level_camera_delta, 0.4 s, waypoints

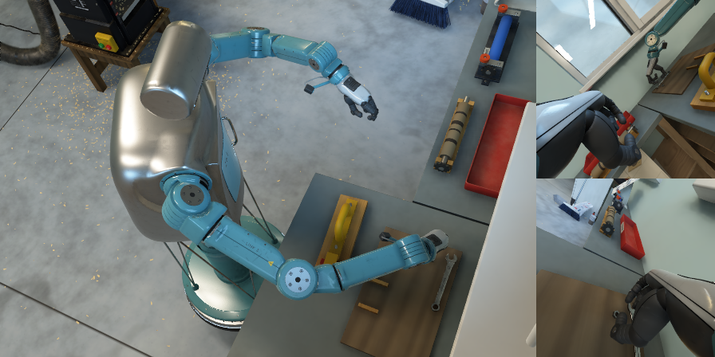R 208 1425 596, -2 100 0, 80 2 60, 12, tips 17 27 106, 18 64 107, 7 44 74. L 77 1302 977, 27 93 -26, -68 38 63, 12, tips 18 -27 106, 18 -65 108, 6 -43 75. Base. Camera 1473, -14 84 52, 99 16 0

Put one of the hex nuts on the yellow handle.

R511520497501510498501t500500501i500502501m499500500 L500500500500500500499t500499500i500499500m500499500 B500500500
